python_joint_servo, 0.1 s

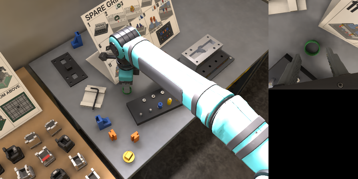R joints 17 13 90 0 77 130, 756 -213 50, 0 0 -100, 54 -84 0, 51. Camera 428 200 823, 32 -44 -84, -81 -59 0
arm.servo_j([0.296, 0.230, 1.572, -0.001, 1.337, 2.273])
arm.gripper.move(0.051)

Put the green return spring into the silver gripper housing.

arm.servo_j([0.293, 0.234, 1.597, -0.001, 1.308, 2.275])
